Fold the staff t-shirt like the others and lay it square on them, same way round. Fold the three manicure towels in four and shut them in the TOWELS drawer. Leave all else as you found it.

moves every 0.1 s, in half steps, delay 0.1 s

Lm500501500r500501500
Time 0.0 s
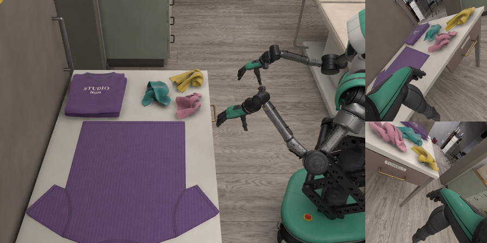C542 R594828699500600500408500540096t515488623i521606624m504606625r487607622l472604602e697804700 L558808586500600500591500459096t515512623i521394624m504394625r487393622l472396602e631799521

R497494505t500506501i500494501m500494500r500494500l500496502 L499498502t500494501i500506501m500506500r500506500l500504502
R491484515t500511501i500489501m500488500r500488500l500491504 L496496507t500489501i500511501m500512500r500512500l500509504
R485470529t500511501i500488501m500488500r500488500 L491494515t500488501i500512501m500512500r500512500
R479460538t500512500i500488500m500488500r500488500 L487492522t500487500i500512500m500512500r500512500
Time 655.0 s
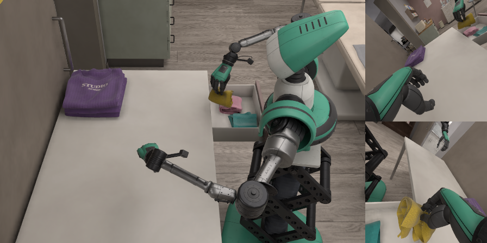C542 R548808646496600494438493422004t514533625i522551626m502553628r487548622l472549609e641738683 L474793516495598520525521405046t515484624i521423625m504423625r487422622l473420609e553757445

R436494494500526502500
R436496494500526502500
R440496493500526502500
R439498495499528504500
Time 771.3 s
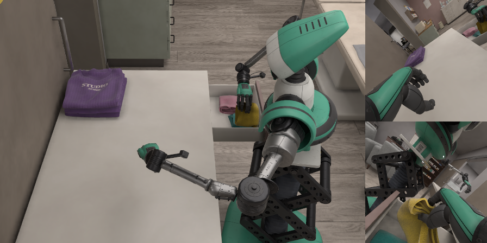C542 R583831640500587450499450413004t521532625i522553626m508551626r489543619l473548610e635743685 L474793516495598521524521405047t515484624i521423625m504422625r487422622l472420609e553752444

R499524504
R500520508498500500500
R500514516
R500510525
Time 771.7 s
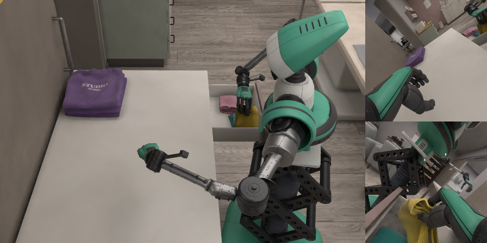C542 R583836641500587450499450413004t521532625i522553626m508551626r489543619l473548610e634747685 L474793516495598521524521405047t515484624i521423625m504422625r487422622l472420609e553752444

R499510529498500500500
R501510529
R501512527498498500500
R500512525498498499500
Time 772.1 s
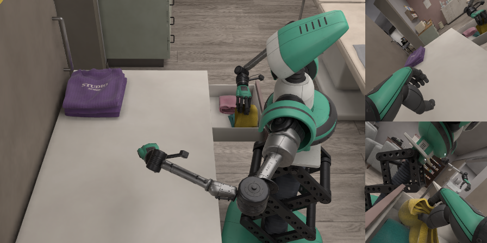C542 R583839646499586448499448414004t521533625i522553626m508551626r489543619l473548610e633750685 L474793516495598521524521405047t515484624i521423625m504422625r487422622l472420609e553752444

R502512522496500499500
R502512522
R501512518498500500500
R499510513498500500500
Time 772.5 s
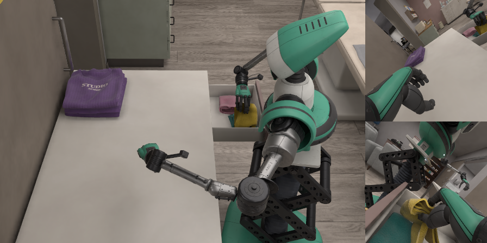C542 R583841651500584446499446416004t521533625i522553626m508551626r489543619l473548610e632754685 L474793516495598521524521405047t515484624i521423625m504422625r487422622l472420609e553752444

R500504506
hold
hold
hold
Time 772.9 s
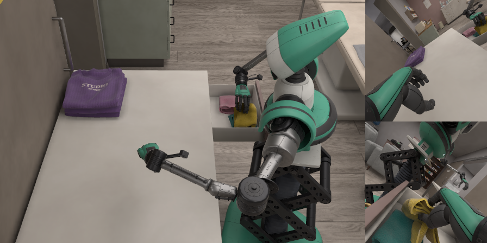C542 R583843653500584446499446416004t521533625i522553626m508551626r489543619l473548610e632756684 L474793516495598521524521405047t515484624i521423625m504422625r487422622l472420609e553752444

R500492498
R499486496502500500500
R498478492
R498472490504500501500
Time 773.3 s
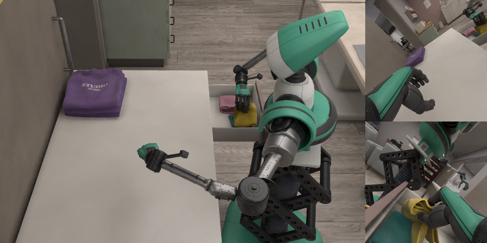C542 R583841653500585447499447415004t521533625i522553626m508551626r489543619l473548610e632754685 L474793516495598521524521405047t515484624i521423625m504422625r487422622l472420609e553752444

R495468489504500501500
R495470487504500501500
R494472485
R494474483502500500500
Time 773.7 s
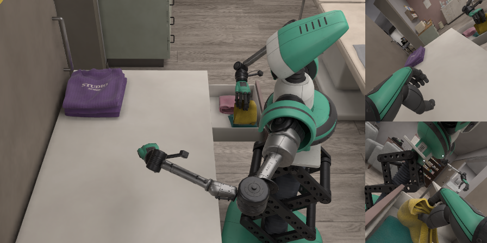C542 R582835650499586449500449414004t521533625i522553626m508551626r489543619l473548610e634748685 L474793516495598521524521405047t515484624i521423625m504422625r487422622l472420609e553752444

R491472482504500499500
R491472480504500501500
R491474480504500501500
R488478478504500501500
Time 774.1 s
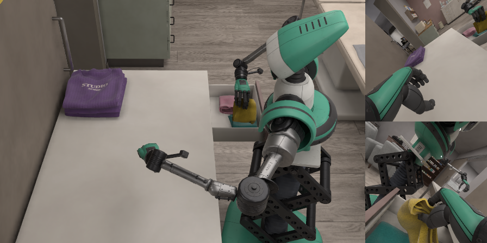C542 R580829646500588452500452412004t521532625i522553626m508551626r489543619l473548610e635743685 L474793516495598521524521405047t515484624i521423625m504422625r487422622l472420609e553752444

R488482476504500501500
R488488476
R486498477502500500500
R484504477502500500500
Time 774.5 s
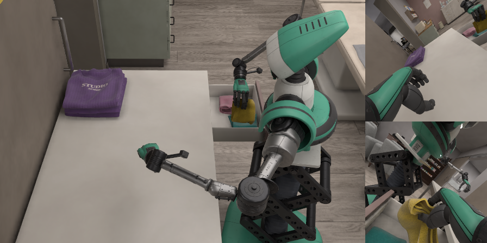C542 R578826641500589454500454411004t521532625i522553626m508551626r489543619l473548610e635740685 L474793516495598521524521405047t515484624i521423625m504422625r487422622l472420609e553752444

R487508481502500501500
R490508484502500501500
hold
hold
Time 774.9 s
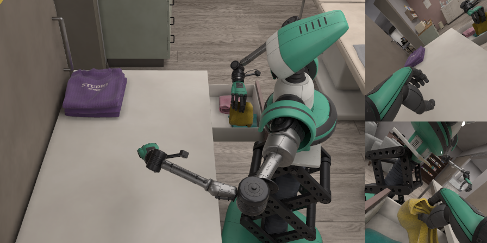C542 R575828637500590456500456410004t521532625i522553626m508551626r489543619l473548610e634743685 L474793516495598521524521405047t515484624i521423625m504422625r487422622l472420609e553752444

R500500500
hold
hold
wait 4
R500506500
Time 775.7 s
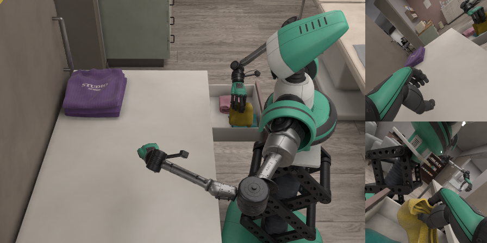C542 R575828637499590456500456410004t521532625i522553626m508551626r489543619l473548610e634744685 L474793516495598521524521405047t515484624i521423625m504422625r487422622l472420609e553752444

R500514500
R500524500
R500528502498500499500
R502526500
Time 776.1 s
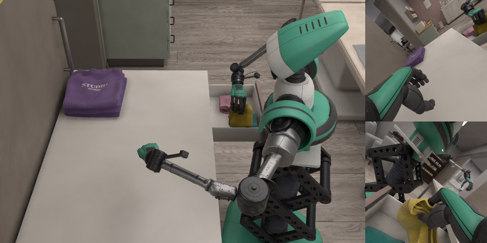C542 R575832637500590455500455410004t521532625i522553626m508551626r489543619l473548610e634746685 L474793516495598521524521405047t515484624i521423625m504422625r487422622l472420609e553752444

R500524500498500500500
R500518500498500500500
R500512502
R502508508498500500500
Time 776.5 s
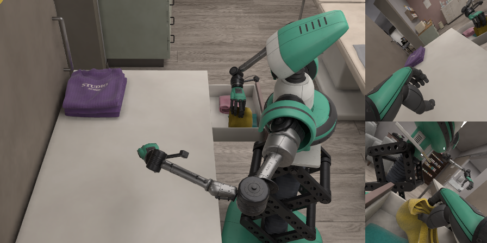C542 R575836637500589453499453411004t521532625i522553626m508551626r489543619l473548610e632751685 L474793516495598521524521405047t515484624i521423625m504422625r487422622l472420609e553752444

R504506515
R505504521496500499500
R505502528
R507502529498500500500
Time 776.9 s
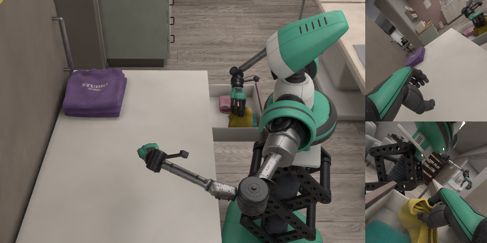C542 R576837641500587451499451413004t521532625i522553626m508551626r489543619l473548610e632752685 L474793516495598521524521405047t515484624i521423625m504422625r487422622l472420609e553752444

R507504529498500500500
R506506525
R508506523498500499500
R508506523496500499500
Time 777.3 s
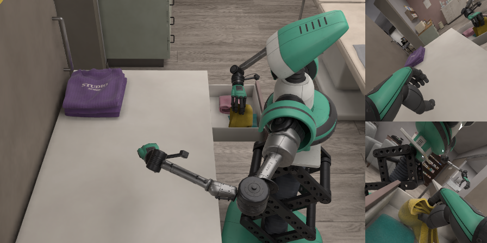C542 R577838647500587450499450413004t521532625i522553626m508551626r489543619l473548610e632753685 L474793516495598521524521405047t515484624i521423625m504422625r487422622l472420609e553752444

R508508523
R505508521
R507508519498500500500
R506508517
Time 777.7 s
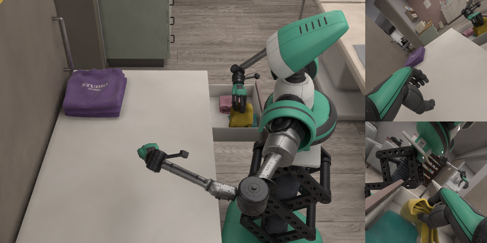C542 R578840651500586448499448414004t521533625i522553626m508551626r489543619l473548610e632755684 L474793516495598521524521405047t515484624i521423625m504422625r487422622l472420609e553752444

R505506513
R501502506
R500500502
hold
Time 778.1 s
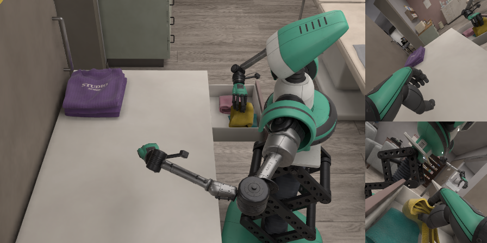C542 R579841653499585448499448415004t521533625i522553626m508551626r489543619l473548610e632756684 L474793516495598521524521405047t515484624i521423625m504422625r487422622l472420609e553752444

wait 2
R501502504498498500500
R504504507
R505506511496500499500
R508508515496500499500
R508510515496500499500
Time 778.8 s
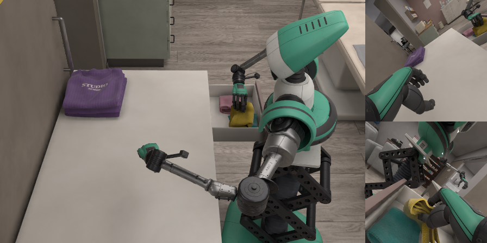C542 R580842655500584446499446416004t521533625i522553626m508551626r489543619l473548610e631758684 L474793516495598521524521405047t515484624i521423625m504422625r487422622l472420609e553752444

R508508515496500501500
R508510515494500501500
R508510515
R507512513496498499500
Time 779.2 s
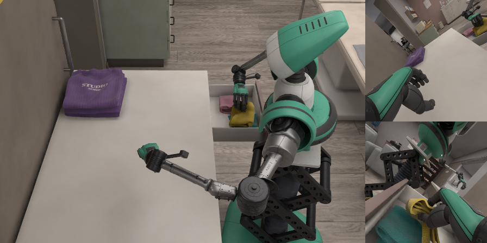C542 R581844658499582443499443418004t521533625i522553626m508551626r489543619l473548610e630761683 L474793516495598521524521405047t515484624i521423625m504422625r487422622l472420609e553752444

R507512513
R507512513498500499500
R507512511498500500500e489510499
R507514511496500501500
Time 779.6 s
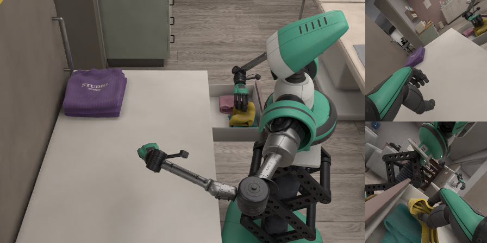C542 R583846661500581441499441419004t521533625i522553626m508551626r489543619l473548610e629764683 L474793516495598521524521405047t515484624i521423625m504422625r487422622l472420609e553752444

R505514511
R506512509
R504508507
hold
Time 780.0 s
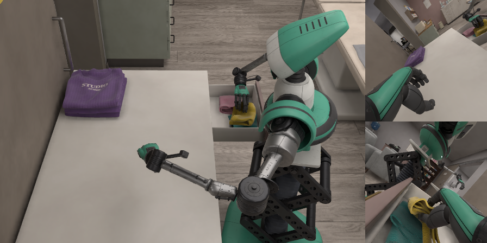C542 R584849663499580440500440420004t521533625i522553626m508551626r489543619l473548610e627767682 L474793516495598521524521405047t515484624i521423625m504422625r487422622l472420609e553752444

hold
hold
R502500500498500499500
Rt500542478i497475488m497488493r500501500l499502500
R500498498t497524490i499491496m496500498r498513503l497511501
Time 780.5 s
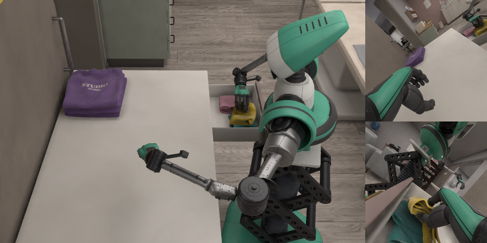C542 R584850664500580440499440420004t521533625i522553626m508551626r489543619l473548610e627768682 L474793516495598521524521405047t515484624i521423625m504422625r487422622l472420609e553752444

R499496496t495496499i500516501m496518501r498531504l498524501
Rt494481499i501525499m497526501r498530502l501529500
R501498496t494476500i499524498m498520499r501520500l502522499
R501498496i499517497m498515498r501509498
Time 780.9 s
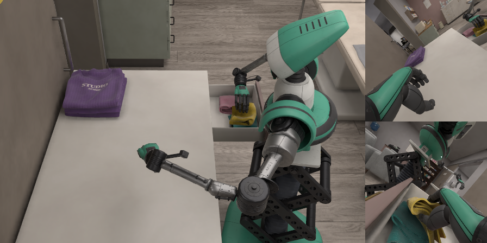C542 R584850663500579439499439421023t517529624i522567627m505567627r486569623l470571611e627768682 L474793516495598521524521405047t515484624i521423625m504422625r487422622l472420609e553752444

R501496496t499494500i499506499m499507499r501506499l501505499
R499496496i499500500m500503500
R499496496t501502500i500498501r500503500
R501498496
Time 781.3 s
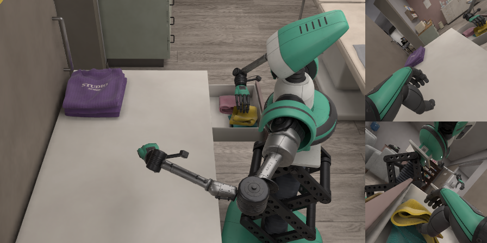C542 R584849662500579439499439421054t515512624i521582625m504581625r488580622l473583609e628767682 L474793516495598521524521405047t515484624i521423625m504422625r487422622l472420609e553752444

R501498496
R499496496
R499496496
R501498496
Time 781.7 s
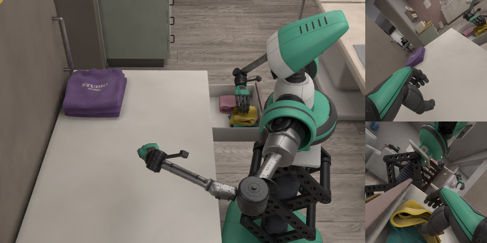C542 R584849661500579439499439421052t515513624i521580626m504580625r487581622l473583609e628766682 L474793516495598521524521405047t515484624i521423625m504422625r487422622l472420609e553752444

R501498496
R499496496
R499496496
R501496496
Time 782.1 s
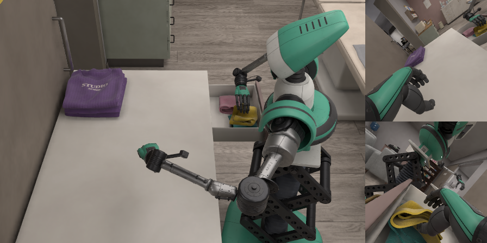C542 R584848660500579439499439421052t515513624i521580626m504580625r487581622l473583609e628765682 L474793516495598521524521405047t515484624i521423625m504422625r487422622l472420609e553752444

hold
R500498506
R500500516502500500500
R502498522504500501500
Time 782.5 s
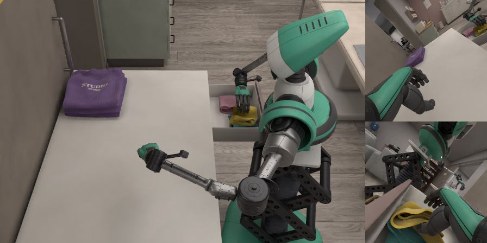C542 R584848660500579439499439421052t515513624i521580626m504580625r487581622l473583609e629765682 L474793516495598521524521405047t515484624i521423625m504422625r487422622l472420609e553752444

R500496525
R501496527502500500500
R499496527504500499500
R501494527506500500500
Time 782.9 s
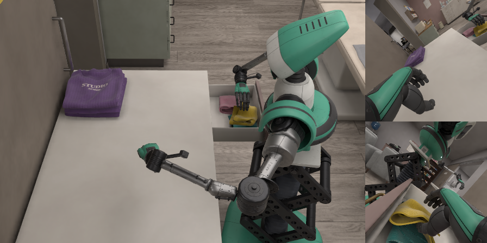C542 R584847666500581441499441419052t515513624i521580626m504580625r487581622l473583609e628765682 L474793516495598521524521405047t515484624i521423625m504422625r487422622l472420609e553752444

R500492525508500500500
R498486525510500499500
R498480523510500499500
R498478515510500499500
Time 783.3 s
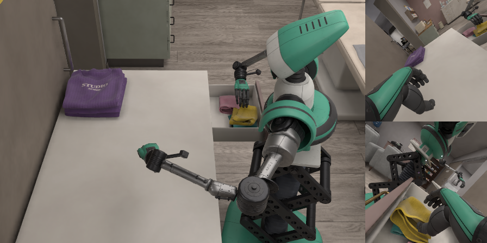C542 R584845671500584445499445416052t515513624i521580626m504580625r487581622l473583609e628763683 L474793516495598521524521405047t515484624i521423625m504422625r487422622l472420609e553752444

R496478507510502499500
R495476503510504499500
R497476503510504499500
R498476500511504501500
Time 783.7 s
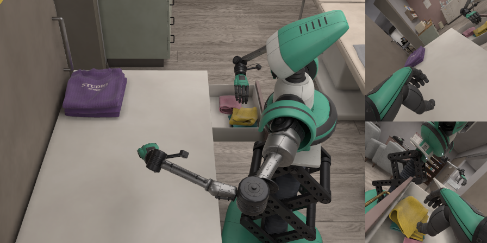C542 R583841674500588452498452412052t515513624i521580626m504580625r487581622l473583609e630757684 L474793516495598521524521405047t515484624i521423625m504422625r487422622l472420609e553752444

R496474499511504501500
R496472499510504499500
R495472497512504499500
R497472495512504499500
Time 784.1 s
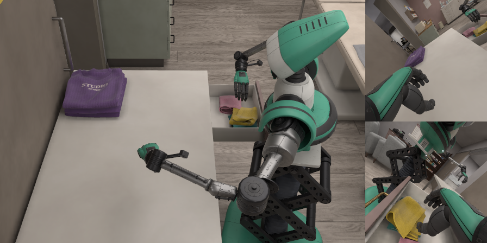C542 R583836674498591459495459409052t515513624i521580626m504580625r487581622l473583609e633748685 L474793516495598521524521405047t515484624i521423625m504422625r487422622l472420609e553752444

R496472493510504499500
R494470493510504499500
R494468491510504499500
R493468487510504499500
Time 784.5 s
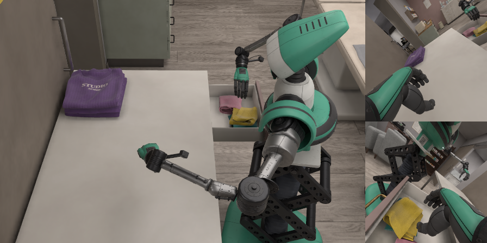C542 R582830673498595468492468406052t515513624i521580626m504580625r487581622l473583609e636739685 L474793516495598521524521405047t515484624i521423625m504422625r487422622l472420609e553752444

R495470487508504500500
R495474489506504500500
R496482493504502501500
hold
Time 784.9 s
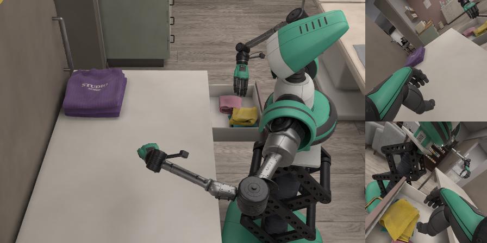C542 R580824670498597474489474404052t515513624i521580626m504580625r487581622l473583609e638731683 L474793516495598521524521405047t515484624i521423625m504422625r487422622l472420609e553752444

hold
R500500500500500500500
hold
R501500498
R507504494498500500500
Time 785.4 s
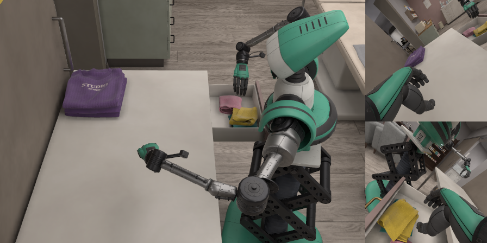C542 R580823670498597475489475404052t515513624i521580626m504580625r487581622l473583609e638730683 L474793516495598521524521405047t515484624i521423625m504422625r487422622l472420609e553752444

R512508491496498501500
R517514487494496500500
R521518484494496500500
R521520484494496501500
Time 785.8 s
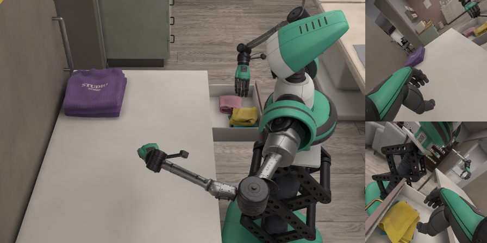C542 R582825668498596473491472404052t515513624i521580626m504580625r487581622l473583609e638731683 L474793516495598521524521405047t515484624i521423625m504422625r487422622l472420609e553752444

R521522484492496502500
R519522485492496500500
R517522487494496500500
R516524490494496500500
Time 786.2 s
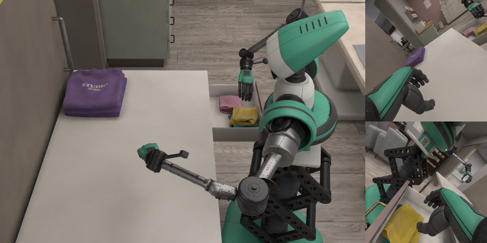C542 R587829664498595467493467406052t515513624i521580626m504580625r487581622l473583609e638733684 L474793516495598521524521405047t515484624i521423625m504422625r487422622l472420609e553752444

R516524492494496500500
R515526494494498501500
R513526495496498501500
R513526495496496501500
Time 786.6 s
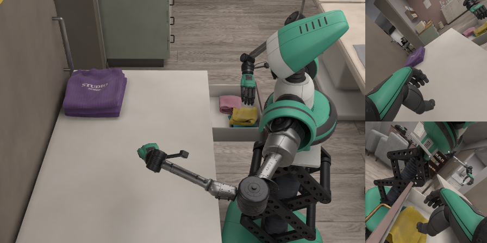C542 R590834662498593463496463407052t515513624i521580626m504580625r487581622l473583609e637737684 L474793516495598521524521405047t515484624i521423625m504422625r487422622l472420609e553752444

R511528495496496499500
R509530496
R510530498498498500500
R508524498
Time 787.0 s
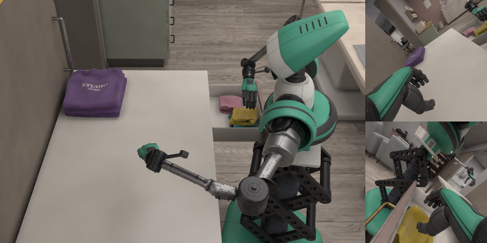C542 R592841661499592460498460408052t515513624i521580626m504580625r487581622l473583609e636742685 L474793516495598521524521405047t515484624i521423625m504422625r487422622l472420609e553752444

R504514499500498500500
R500506500
hold
hold
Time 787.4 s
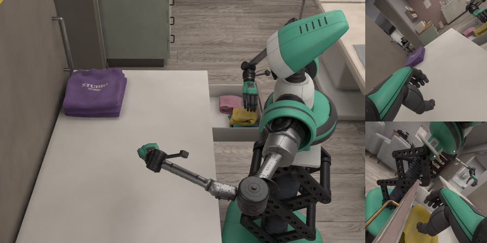C542 R593844661500592460499460408052t515513624i521580626m504580625r487581622l473583609e635745685 L474793516495598521524521405047t515484624i521423625m504422625r487422622l472420609e553752444

R502502500
R504506501
R504510501
R504512501
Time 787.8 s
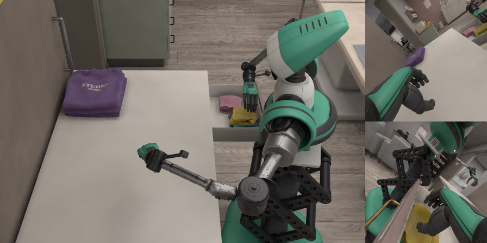C542 R594845661500592460499460408052t515513624i521580626m504580625r487581622l473583609e635746685 L474793516495598521524521405047t515484624i521423625m504422625r487422622l472420609e553752444

R504512501
R502512501498500500500
R502510500
R500510500
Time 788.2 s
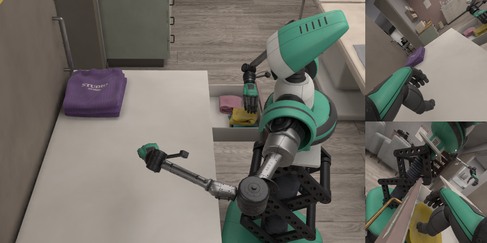C542 R594848662499591459499459409052t515513624i521580626m504580625r487581622l473583609e635748685 L474793516495598521524521405047t515484624i521423625m504422625r487422622l472420609e553752444

R498510499
R494508500
R489504499
R487502499
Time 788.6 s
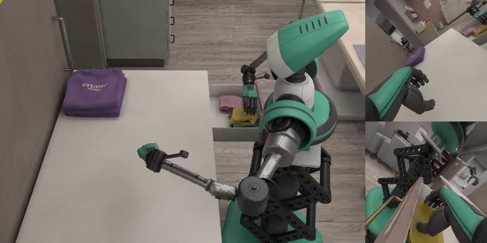C542 R593850662499591459499459409052t515513624i521580626m504580625r487581622l473583609e634750685 L474793516495598521524521405047t515484624i521423625m504422625r487422622l472420609e553752444

R487502497
R489500497
R489500499
R487500499
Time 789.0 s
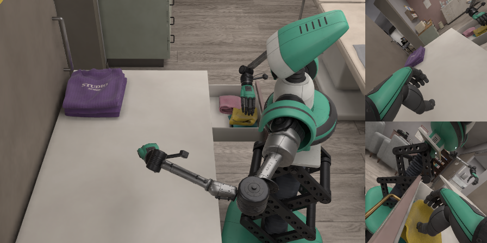C542 R591850661499591459499459409052t515513624i521580626m504580625r487581622l473583609e633752685 L474793516495598521524521405047t515484624i521423625m504422625r487422622l472420609e553752444

R487500499
R487500497
R489500499
R492500500
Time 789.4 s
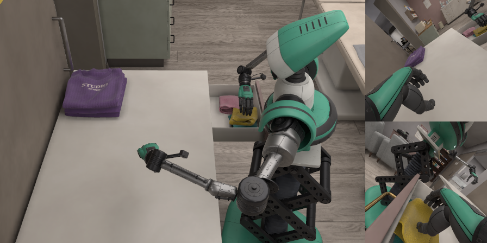C542 R588850661499591459499459409052t515513624i521580626m504580625r487581622l473583609e633754684 L474793516495598521524521405047t515484624i521423625m504422625r487422622l472420609e553752444

hold
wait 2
R500502498
R500504498
R498506500
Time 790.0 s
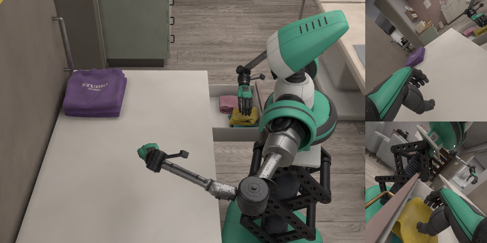C542 R587850661499591459499459409052t515513624i521580626m504580625r487581622l473583609e632754684 L474793516495598521524521405047t515484624i521423625m504422625r487422622l472420609e553752444

R496506501502498500500
R494504500
R494500500500500500500
R492500500t499500500
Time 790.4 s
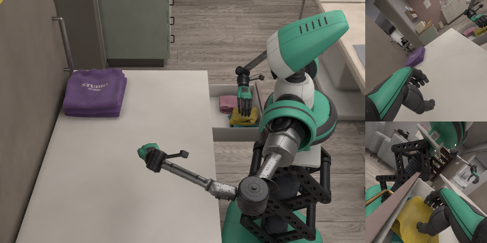C542 R586852661500592460500460408052t516513624i521580626m504580625r487581622l473583609e632756684 L474793516495598521524521405047t515484624i521423625m504422625r487422622l472420609e553752444

R491500498
R489500499
R489500499
R492500500
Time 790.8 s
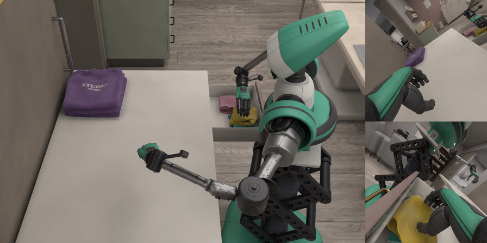C542 R585852660500591460500460409052t515513624i521580626m504580625r487581622l473583609e631757684 L474793516495598521524521405047t515484624i521423625m504422625r487422622l472420609e553752444

R494500500
R496500499
hold
hold
